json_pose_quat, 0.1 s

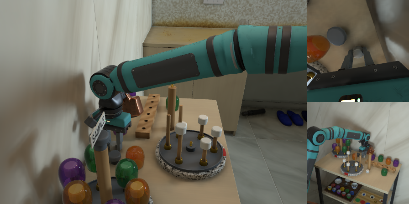R 777 -290 796, 0 0 -100, 95 -32 0, 29. Camera 620 371 1316, 4 -88 -47, -100 -4 0
{"arm": {"position": [0.777, -0.290, 0.796], "rotation": [0.001, -0.812, -0.583, 0.000], "gripper": 0.029}}

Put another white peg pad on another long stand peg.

{"arm": {"position": [0.776, -0.290, 0.802], "rotation": [0.001, -0.810, -0.587, 0.000], "gripper": 0.022}}
